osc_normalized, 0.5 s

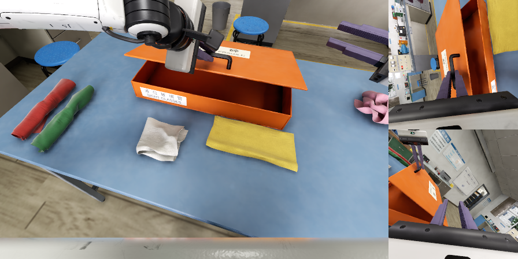R 610 -372 219, 67 75 0, 59 -53 61, 35. L 587 -40 179, 64 -41 -65, -64 20 -75, 12. Base. Head 0 55. Camera 142 0 460, 57 0 -82, 0 -100 0

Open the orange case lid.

[0.000, 0.000, 0.000, 0.000, 0.000, 0.000, 0.45, 0.185, -0.057, 0.344, 0.015, 0.059, 0.001, 0.89, 0.000, 0.000, 0.000, 0.000, 0.000]
